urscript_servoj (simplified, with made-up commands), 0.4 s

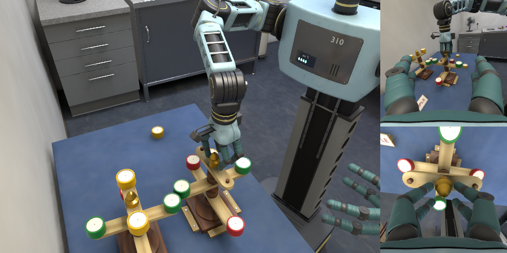R joints 105 8 -108 68 -70 82 -25, 528 -10 232, -1 -2 -100, -15 -99 2, 36, tips 18 -26 131, 19 26 131, -19 25 131, -19 -25 131. L joints 24 52 -4 82 136 -86 8, 498 278 331, 16 -99 -7, -98 -15 -13, 112, tips 19 66 131, 19 -66 131, -19 -66 131, -19 66 131. Torso joints 739. Base. Camera 955 352 808, -51 -57 -65, -74 67 -1
right: servoj([1.8370, 0.1320, -1.8910, 1.1923, -1.2221, 1.4291, -0.4327])
right: rq_move(173)
right: set_thumb([0.018, -0.026, 0.131])
right: set_index([0.019, 0.026, 0.131])
right: set_middle([-0.019, 0.025, 0.131])
right: set_ring([-0.019, -0.025, 0.131])
left: servoj([0.4170, 0.9051, -0.0680, 1.4281, 2.3656, -1.5087, 0.1441])
left: rq_move(0)
left: set_thumb([0.019, 0.066, 0.131])
left: set_index([0.019, -0.066, 0.131])
left: set_middle([-0.019, -0.066, 0.131])
left: set_ring([-0.019, 0.066, 0.131])
set_torso([0.739])
set_base([0.000, 0.000, 0.0000])

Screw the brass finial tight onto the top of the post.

right: servoj([1.7962, 0.1931, -1.8294, 1.2206, -1.3032, 1.4553, -1.5080])
right: rq_move(175)
right: set_index([0.019, 0.027, 0.131])
right: set_ring([-0.019, -0.024, 0.131])
left: servoj([0.4160, 0.9047, -0.0678, 1.4273, 2.3655, -1.5091, 0.1426])
set_base([0.000, 0.000, 0.0001])
